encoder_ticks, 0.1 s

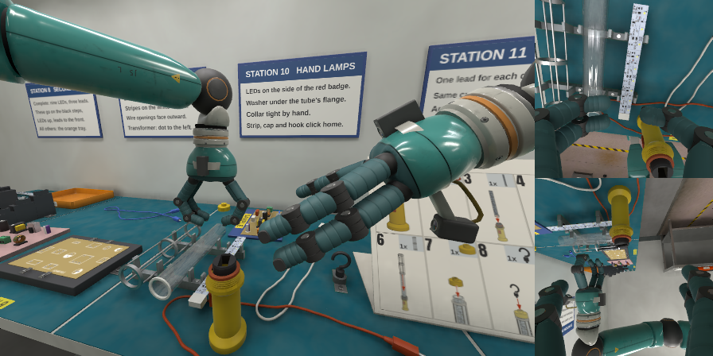R joints 52 67 -43 131 82 -37 -95, 399 -37 209, 26 83 -50, -95 30 0, 126, tips 0 -75 145, 12 74 147, -12 74 147. L joints 94 39 -79 75 -89 85 -44, 541 99 123, 0 3 -100, -16 -99 -3, 29, tips 0 25 129, 12 -21 130, -12 -22 131. Torso joints 476. Base. Camera 201 -1 283, 98 -1 -20, -1 -100 0
2637,2806,1554,3533,2980,1624,966,126,0,-75,145,12,74,147,-12,74,147,3118,2492,1153,2903,1038,3019,1550,29,0,25,129,12,-21,130,-12,-22,131,476,0,0,2048

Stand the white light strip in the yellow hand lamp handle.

2636,2806,1554,3533,2981,1625,965,126,0,-75,145,12,74,147,-12,74,147,3099,2468,1142,2849,1020,2997,1475,26,0,23,129,12,-21,130,-12,-21,131,476,0,0,2048
